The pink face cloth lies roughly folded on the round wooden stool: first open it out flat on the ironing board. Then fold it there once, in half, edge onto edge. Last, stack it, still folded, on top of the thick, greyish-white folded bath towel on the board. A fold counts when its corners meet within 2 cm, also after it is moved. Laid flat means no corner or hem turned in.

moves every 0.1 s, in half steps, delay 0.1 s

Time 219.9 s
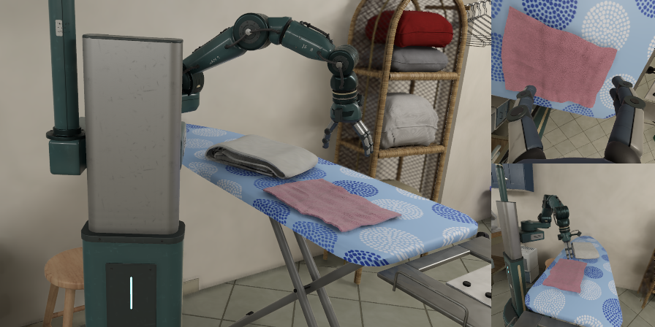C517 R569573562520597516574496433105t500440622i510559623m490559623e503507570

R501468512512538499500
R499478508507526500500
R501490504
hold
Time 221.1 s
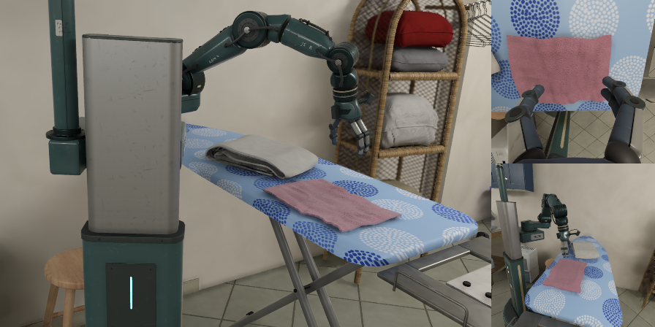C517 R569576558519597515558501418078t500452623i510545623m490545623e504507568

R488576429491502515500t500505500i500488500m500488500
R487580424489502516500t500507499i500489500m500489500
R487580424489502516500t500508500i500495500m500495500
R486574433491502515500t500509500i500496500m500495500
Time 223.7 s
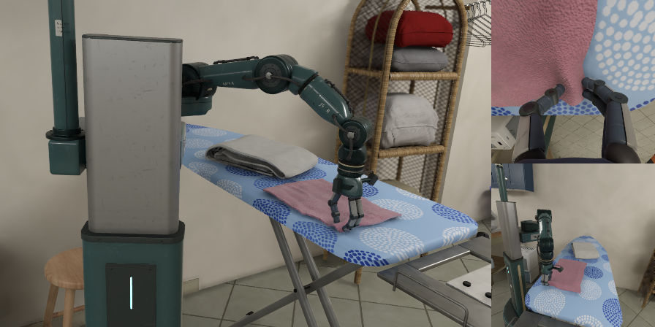C517 R564615529499600503556503417022t500482622i510518623m490518623e519531550

Rt500506500i500496500m500495500
Rt500506500i500494500m500494500
Rt500502500m500494500
Rt500501499i500495500m500494500
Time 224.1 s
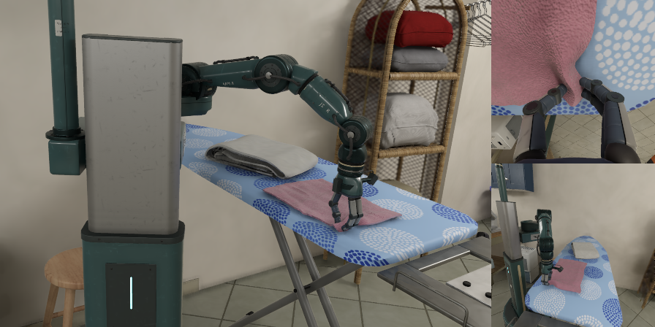C517 R564615529499600503556503417015t500485623i510514623m490516624e519531550

Rt500500499i500495499m500493499
Rt500514494i500491496m500490496
Rt500525487i500484492m500483491
Rt500530481i500479488m500479488
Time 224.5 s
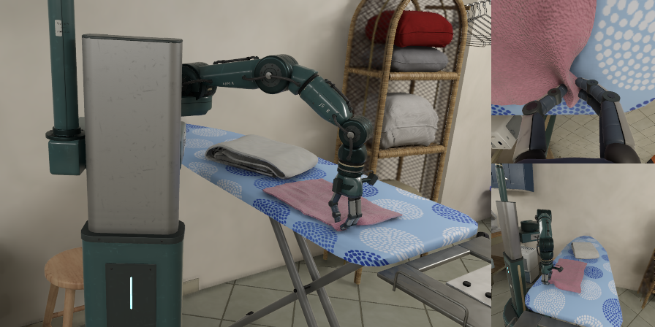C517 R564615529498600503556504417002t500491621i510507621m490508622e519531549

Rt500525484i500482490m500482490
Rm500483491
Rt500523485i500483491
R498500501498500501500t500522486m500484492
hold
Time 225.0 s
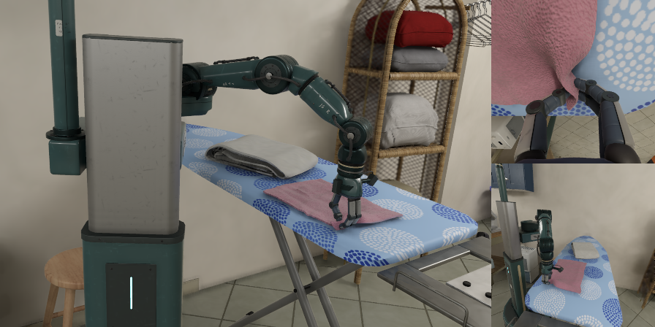C517 R564615529498600503556504417000t500493620i510507621m490507621e519531550

Ri500484492
hold
Rt500522487
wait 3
Rt500521487m500485492
hold
R497500502t500520488i500485493m500485493e494504505
R494490512499504498500
R493478523499510498500
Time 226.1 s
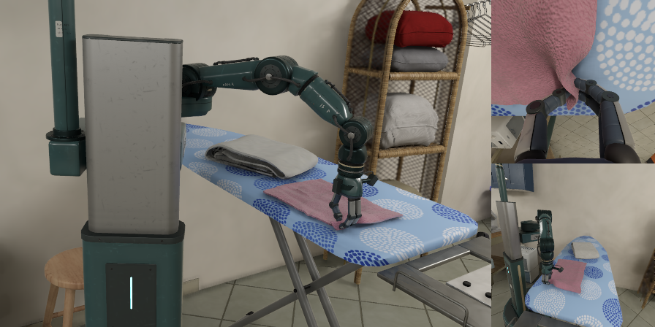C517 R564614530498600503555503416000t500493620i510507621m490507621e519531551

R491464537496516498500
R488458547496520498500m500486493
R484466555496522498500t500519489i500485493
R484478561494524499500
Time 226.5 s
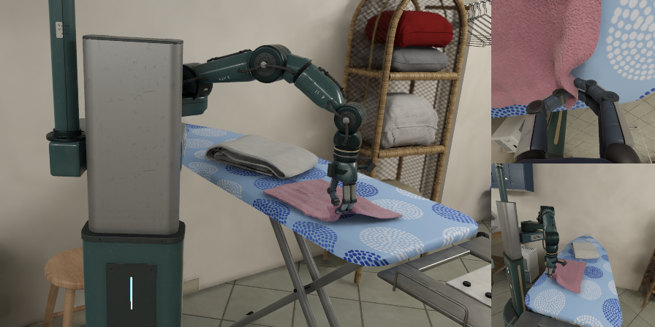C517 R562607539500600500542500409000t500493620i510507621m490507621e514524559

R482488565493526498500
R480494566494526499500i500486493m500487494
R479496564494526499500t500518490
R479496564494524499500
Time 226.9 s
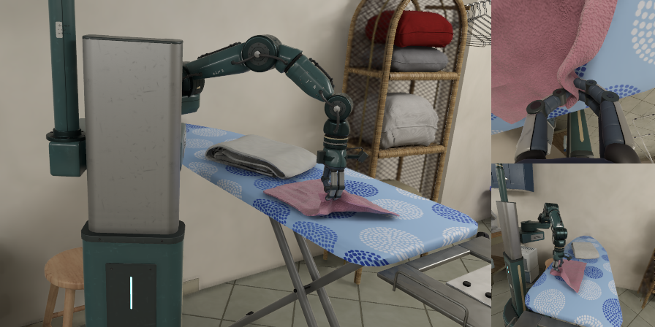C517 R558605553501600495523495403000t500494620i510507622m490507621e509520570

R479498564493522498500
R475502562492518499500
R466508554489506499500t500517490m500487494
R461516545488492497500t500516491i500487494m500488494
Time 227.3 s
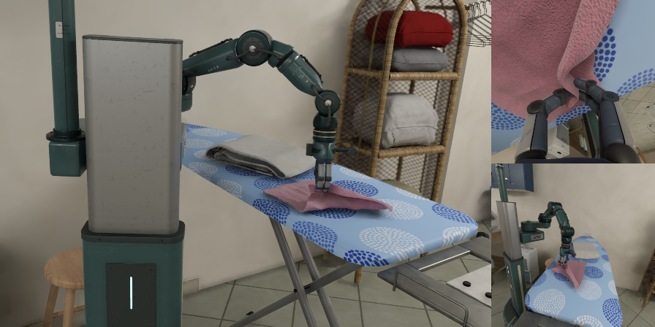C517 R553606565501599490512490401000t500494620i510507622m490507621e506518577

R460518533490482497500
R461518522493478500500
R468514514497478500500
R475512510500480500500m500488495
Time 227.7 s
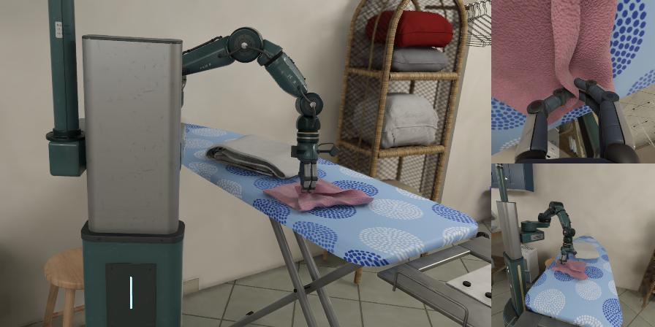C517 R545610572504599483524483405000t500494620i510507622m490507621e500517584

R485506504t500515492
Rm500489495
R499500498i500488495
hold
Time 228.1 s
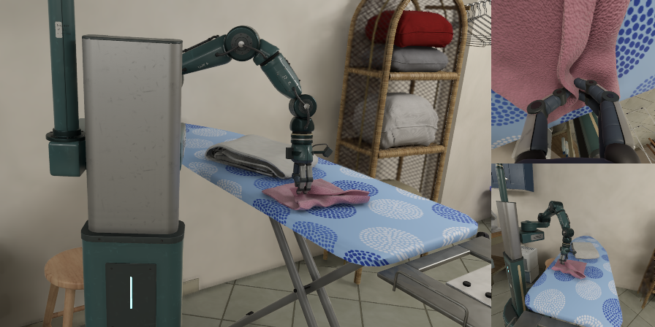C517 R543611573505599484531483406000t500494620i510507622m490507622e498516585

hold
Rt500514493
Ri500489495m500490496
hold
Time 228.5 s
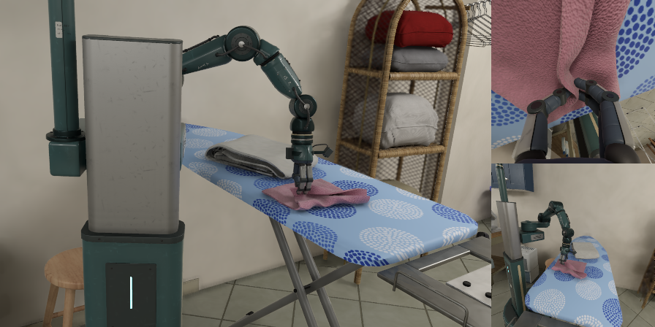C517 R543611573505599484531483406000t500494621i510508622m490507622e498516585

hold
Rt500513493
Rt500512494i500490496m500491496
hold
R497500500499498498500t500511494i500491496m500492496
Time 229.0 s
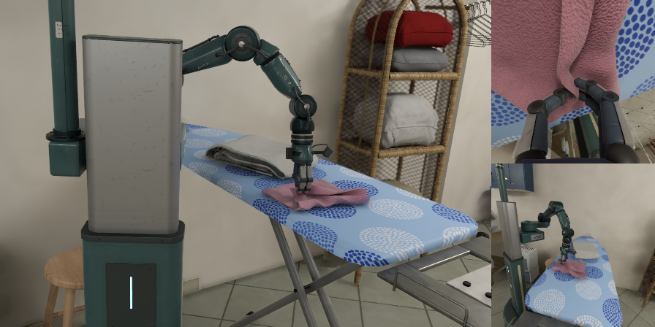C517 R543611573505599484531483406000t500494621i510508622m490507622e498516585

R495498504496494498500t500511495m500492497
R489494509495490496500
R483490513491484495500t500510495
R479488519487478493500i500491497m500493497
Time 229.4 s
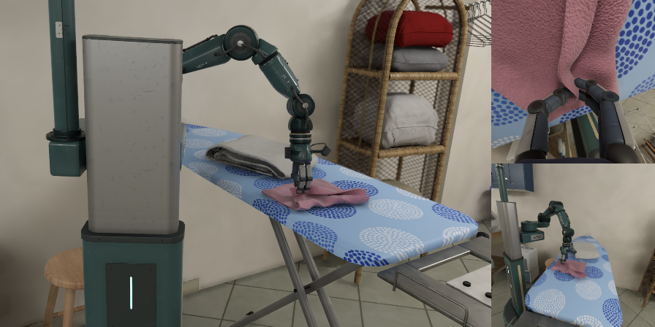C517 R542610574507598482534480408000t500494621i510508622m490507622e496515586

R477486520484476492500i500492497
R477486520484476492500t500509496
R479488516487478493500m500494498
R484492512491482495500t500508496i500492497
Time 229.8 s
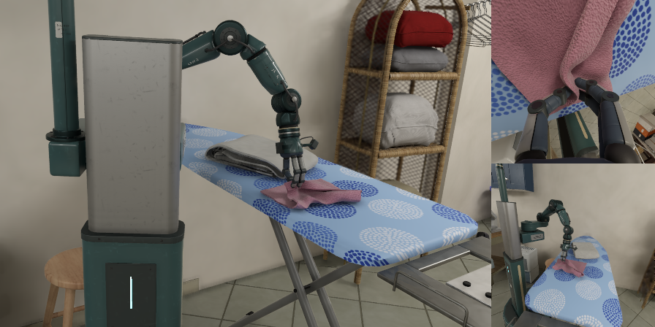C517 R537607579518594472550467420000t500494621i510508623m490507622e486513592

R490494507493490498500
Rt500507497i500493497m500495498
hold
Rt500506497m500496498
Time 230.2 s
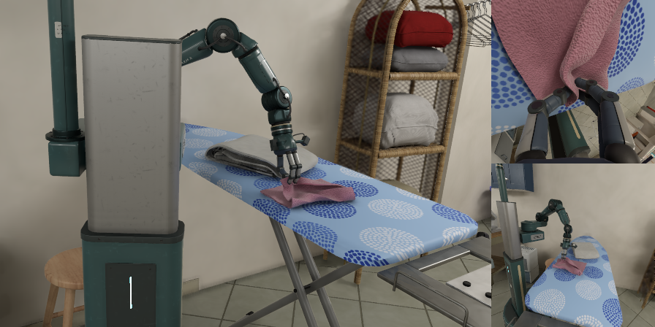C517 R536606580522593470554463424000t500493621i510509623m490507622e484512593

Ri500494498
Rt500506498
R500502500503502500500
R502508499507508502500
R503512500510512507500t500505498
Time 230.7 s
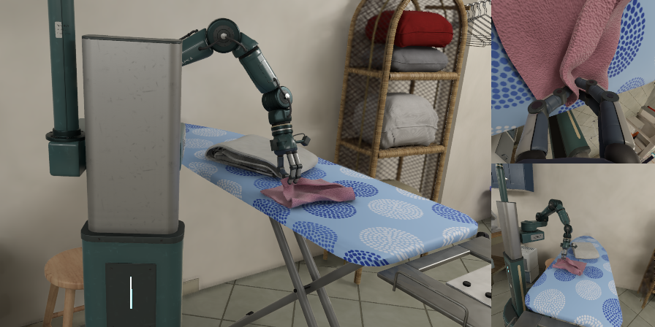C517 R536607580521593471553464423000t500494621i510509623m490508622e485513593

R504516499513514510500i500495498m500496499
R504514499513514507500t500504498m500497499
R503510500511512504500t500503499i500496499
R500506500m500498499
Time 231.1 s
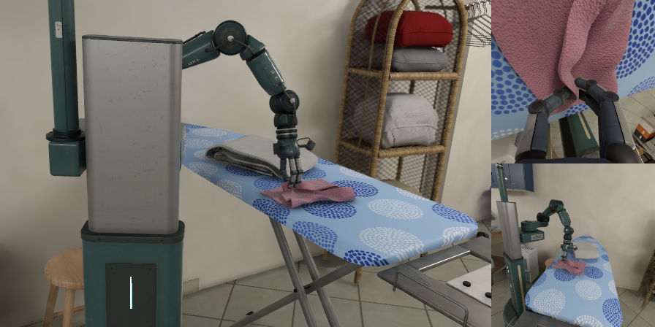C517 R537610581513597478546474415001t500493622i510508623m490508623e490514591

R499502498501502502500t500503499i500497499
Rt500503499
Rt500502499i500498499
Rm500499499
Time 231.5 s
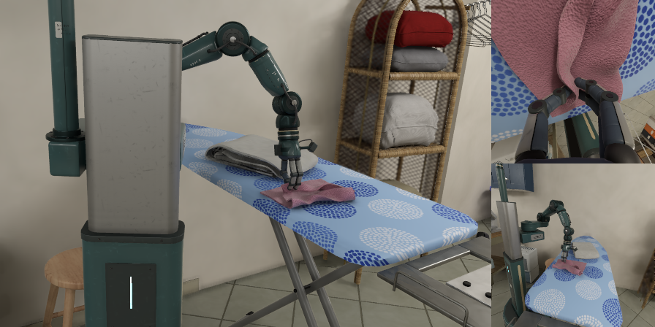C517 R537611581511597479545476414002t500492622i510508623m490509623e491514591

Rm500499500
Rt500501500i500499500m500499500
Rt500493501i500506501m500506501
Rt500484501i500515501m500515501
Rt500480500i500518500m500518500
Ri500514499
hold
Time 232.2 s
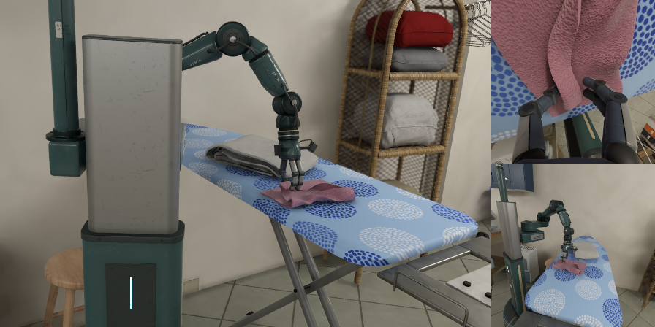C517 R537611581511597479545476414035t500474623i510524624m490524623e491514591

hold
Ri500502500
hold
R495500504
R493500508
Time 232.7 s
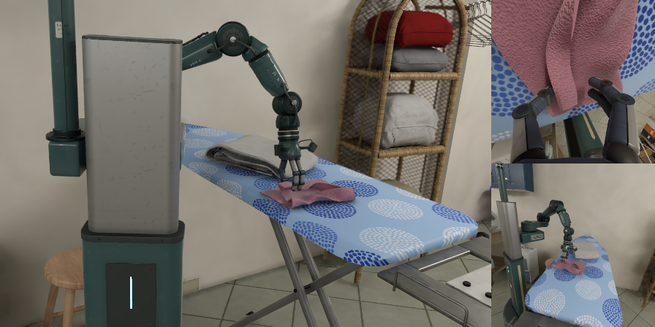C517 R536611581511597479545476414042t500471622i510528623m490528623e491514591

R492498509503500500500
R488498514504500502500
R483498521508500504500
R480496523509500505500
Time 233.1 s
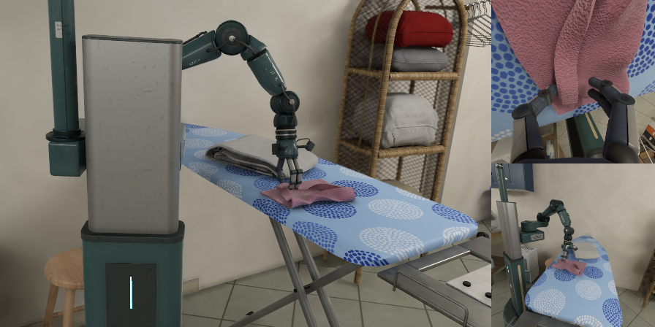C517 R534611585510598482545479413042t500471622i510528623m490528623e489513592

R481486522508500504500
R485472519507500502500
R493452510
R509440498504500499500
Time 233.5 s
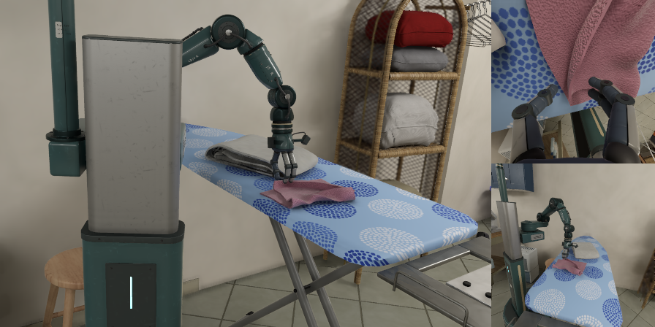C517 R531604589508599486546484412042t500471622i510528623m490528623e486508593

R534440492509498495500
R560440489515498491500
R582436485522498486500e515494473
R589436482525496483500
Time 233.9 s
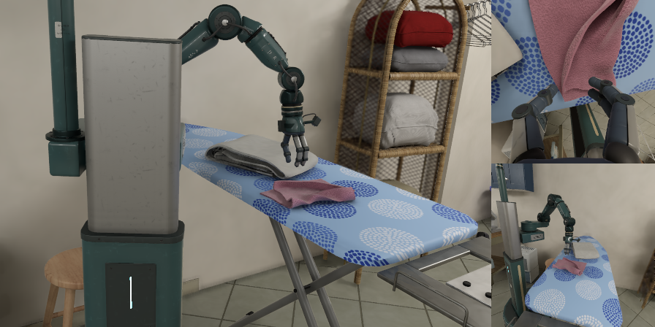C517 R543590587515599497546491412042t500471622i510528623m490528623e486504589

R583442484523496484500
R570450486520498487500
R550464489514498489500
R529476495510498493500
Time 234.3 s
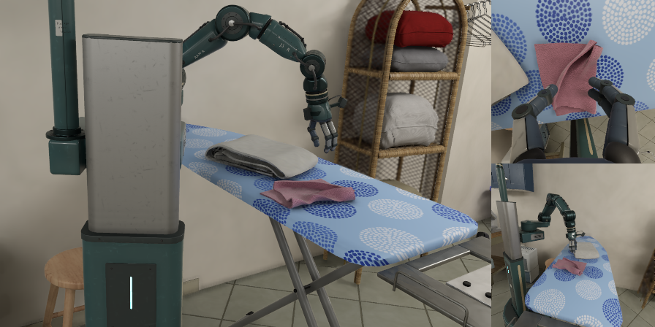C517 R559580584524596512548499412042t500471622i510528623m490528623e492504583

R512488499
hold
hold
R502506499500508503500t500503500i500498500m500498500
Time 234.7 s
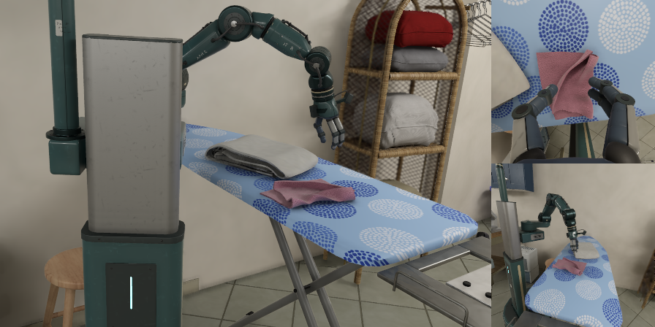C517 R561578584526596514548500412042t500471622i510528623m490528623e493504583

R507512500498518507500t500505500i500495500m500495500
R516520501499530511500t500505500
R522528503498540514500i500498500m500498500
R527534502496548518500t500513496i500491498m500491498
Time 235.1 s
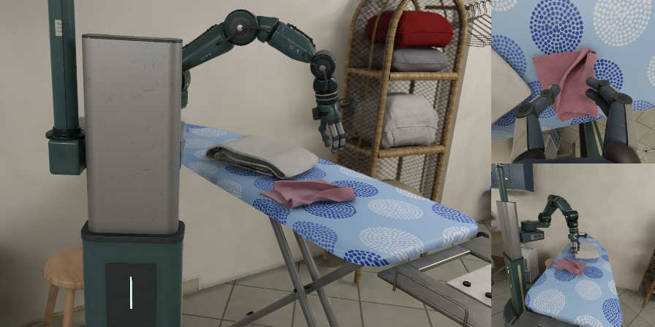C517 R564583584520598508528502404033t500476622i510524623m490524623e499508584

R528538504495554519500t500505499i500497500m500497500
R530540502492558519500t500499500i500499500m500499500
R530538502492558519500i500502501m500502501
R527534502492554516500t500496501
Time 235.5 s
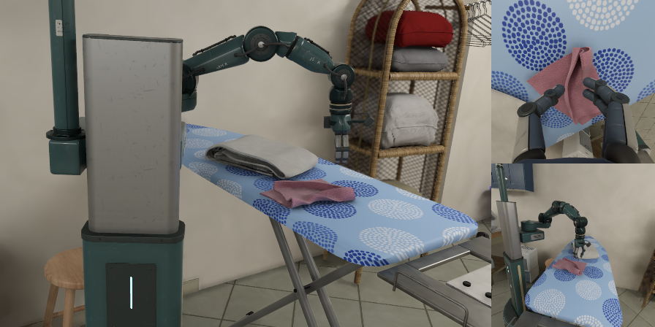C517 R571592585506600497486498401027t500479621i510521623m490521623e513519585

R521530501491546512500
R516522501493534508500m500501500
R508514501496522505500
R503506500498510501500
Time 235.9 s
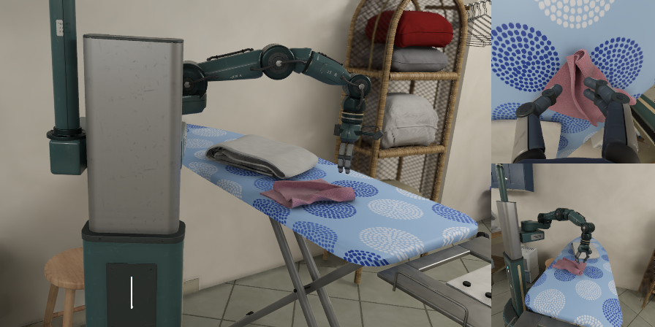C517 R575597585497600492462492408029t500478622i510521623m490521623e520526585

R500502500500504500500
R497498500
hold
hold
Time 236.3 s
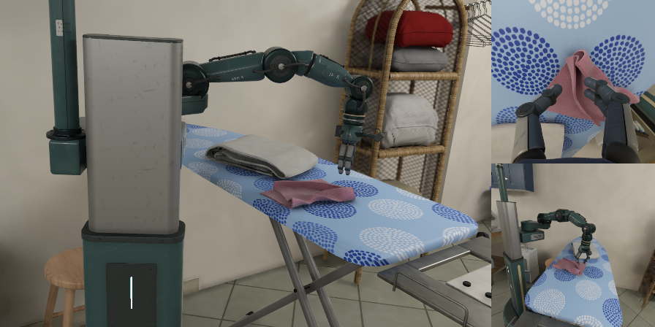C517 R575597585496600492459491409029t500478622i510521623m490522623e521528584

hold
R497512502
R495524506
R495532509
R495534509500498500500
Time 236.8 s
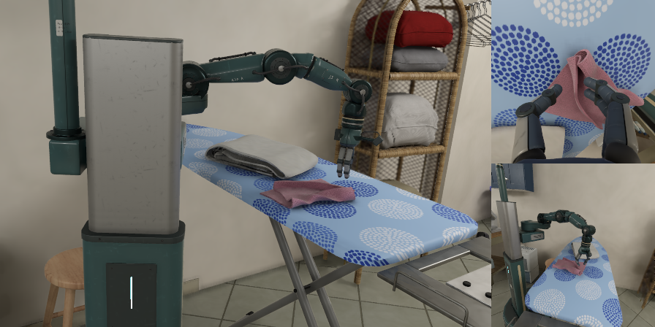C517 R575602587496600492459491409029t500478622i510521623m490522623e521531585

R495532509
R496530508
R498524507
R501520504
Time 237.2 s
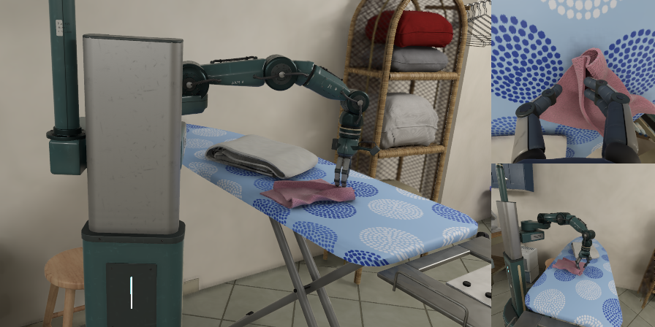C517 R575609588496600492460491409029t500478622i510521623m490522623e522534586

R499518506
R499516506i500501500
R498512504
hold
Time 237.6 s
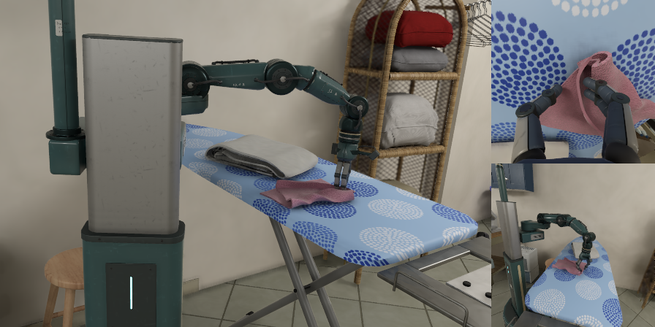C517 R575612590496600492460491409029t500478622i510521623m490522623e523537587

hold
hold
hold
hold
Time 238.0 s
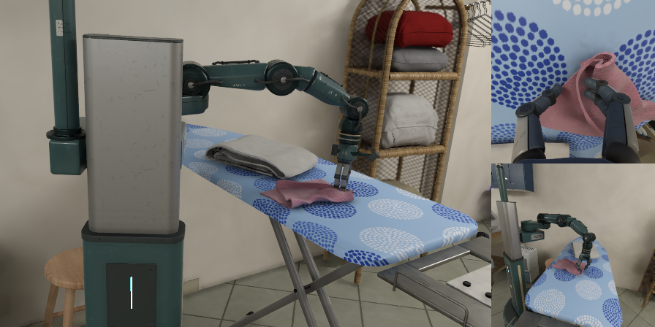C517 R575612590496600492460491409030t500478622i510522623m490522623e523537587

R499500498
Rt500504500i500496500m500495500
R496498495
R495498494t500505500i500496500m500495500
R495498494t500504500i500496500m500495500
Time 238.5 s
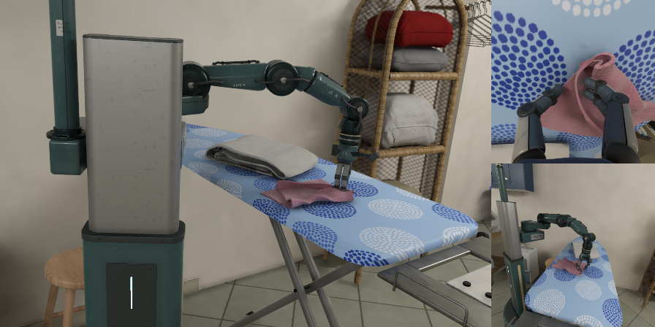C517 R575612589496600492460491409023t500481622i510519623m490518623e523537586

R495500494t500504500i500496500m500495500
R495500494t500504500i500496500m500495500
R495498494t500504500i500496500m500495500
R494498495t500504500i500496500m500495500
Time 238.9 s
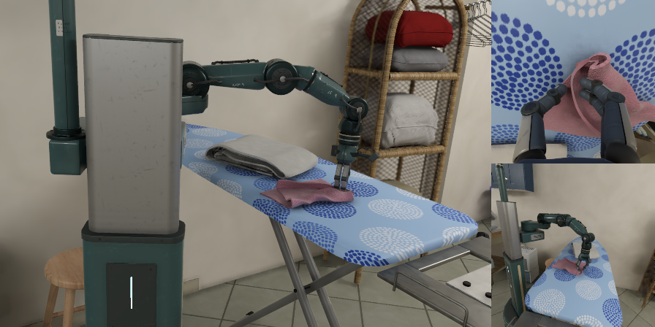C517 R574612588496600492459491409013t500486622i510514623m490513623e522536586

R494498495t500504500i500496500m500495500
Rt500504500i500496500m500494499
Rt500505500i500496500m500494499
Rt500505500i500496500m500494499
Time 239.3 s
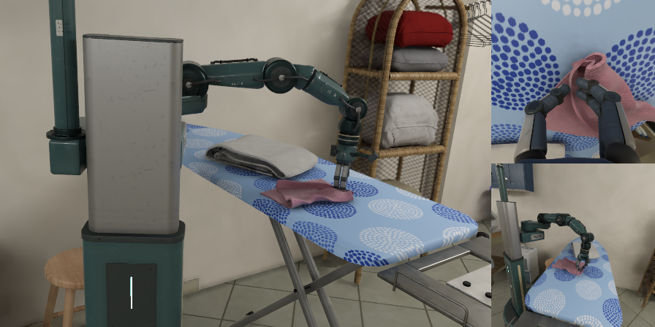C517 R574612587496600492460491409005t500489623i510509623m490509624e522535586

R498498501499498498500t500506499i500495500m500494499
R499492508497490500500t500502499i500495500m500493499
R498486517496482501500i500495500m500497499
R497478525494472502500i500494500
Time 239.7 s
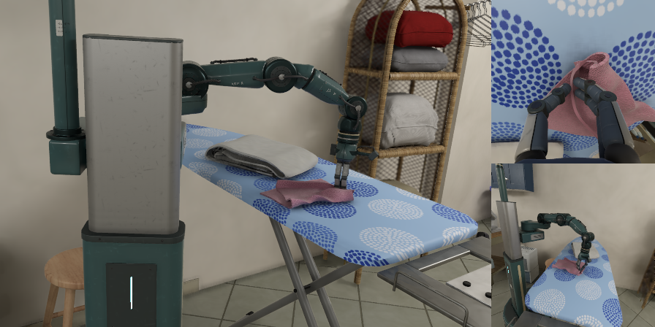C517 R574611588497599490464490407003t500490623i510507624m490508625e522535587

R494474532491464502500i500493499
R493474533490460500500t500505498i500496498m500495498
R490480533488460501500t500518491i500488493m500485493
R486490531487460500500t500528483i500480487m500476487
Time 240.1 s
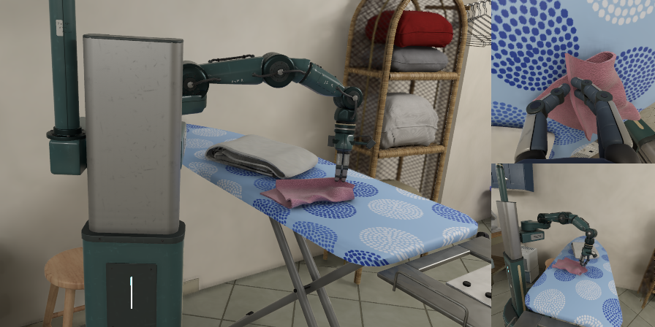C517 R573606596500598481495481402001t500490623i510504624m490506624e519532594

R485496529486460498500t500532477i500475483m500473484
R482500529486462498500m500475485
R479504529485462497500t500527480i500485490
R477506526485462497500i500488492e466494534
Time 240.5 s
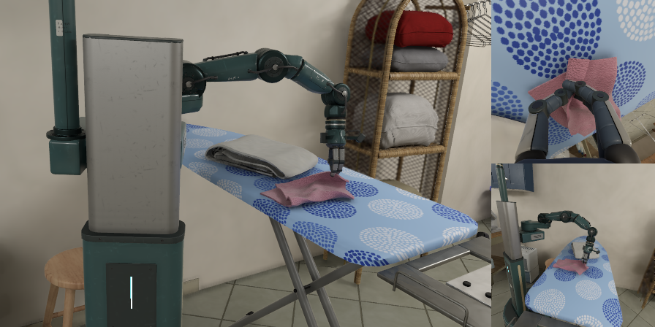C517 R570606602507596473520472406000t500496620i510492617m490504623e516531599

R474510525486462495500t500524482e466498534
R470516523488466494500
R469518519489472496500t500524483
R474516512492478496500
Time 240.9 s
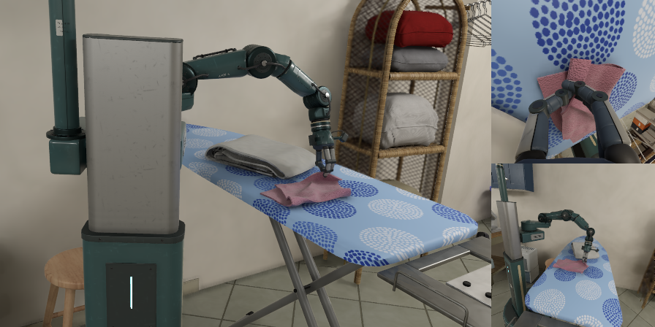C517 R565609607518592467543462418000t500497619i510492617m490504623e508529607

R480512507495482496500
R490506503
R494500499499498498500
hold
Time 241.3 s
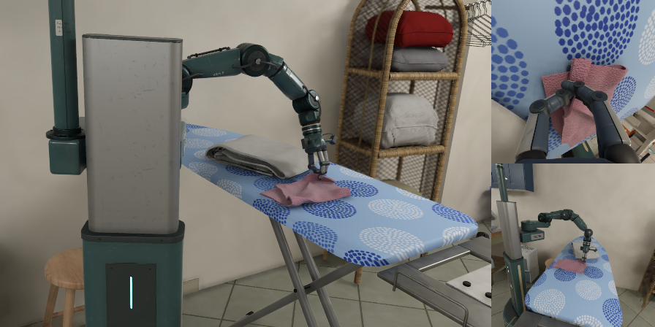C517 R562611609524591465551458425000t500498619i510491617m490505623e504528610

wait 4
R499498496
hold
hold
hold
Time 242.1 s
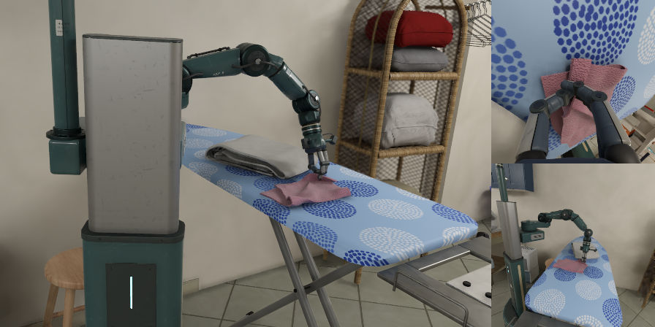C517 R562611609524591465551458425000t500498619i510491617m490505623e503528610

Rt500517488i500496496m500480488
Rt500501498i500511503m500496496
Rt500485503i500522506m500512500
Rt500480504i500526506m500516501
Rt500477505i500524506m500517501
